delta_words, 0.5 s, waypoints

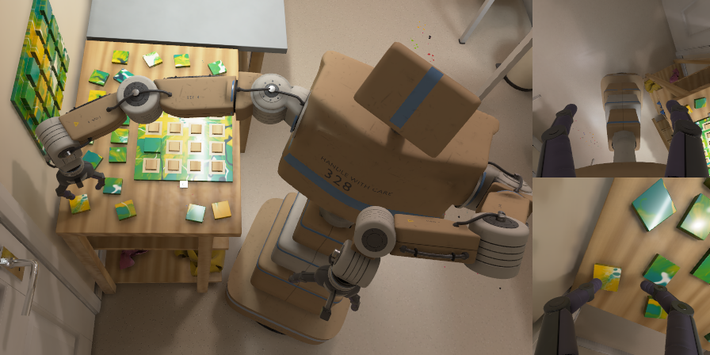R -337 1273 552, 1 100 0, 89 -1 46, 56, tips 0 -37 146, 0 36 147. L 269 1033 235, 0 100 0, -92 0 38, 126, tips 0 75 146, 0 -74 147. Base. Camera 1328, 12 89 44, 99 -14 0

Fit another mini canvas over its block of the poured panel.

R left 22 down 14 near 21 cw 8 tipleft 1 open 1t500500500i500500500 L right 0 B500500500
